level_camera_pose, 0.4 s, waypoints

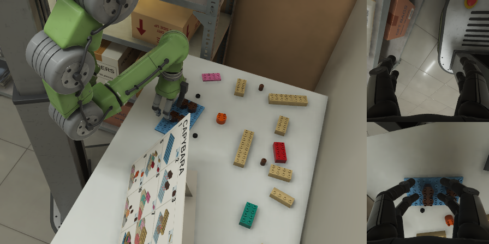R 15 965 803, -2 100 1, 47 0 88, 50, tips 18 -33 147, 18 33 147, -18 28 146, -18 -28 146. L -312 1330 1095, -10 99 11, 17 13 -98, 126, tips 18 74 147, 18 -74 147, -18 -74 147, -18 74 147. Base. Camera 1815, 5 79 61, 100 -6 0
R504741451498600501547500588050t500500500i500500500m500500500r500500500 L422833524490599511517513402126t500500500i500500500m500500500r500500500 B500500500

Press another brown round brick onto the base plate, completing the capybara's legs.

R504741451498600501548500588048t500502500i500499500m500502500r500497500
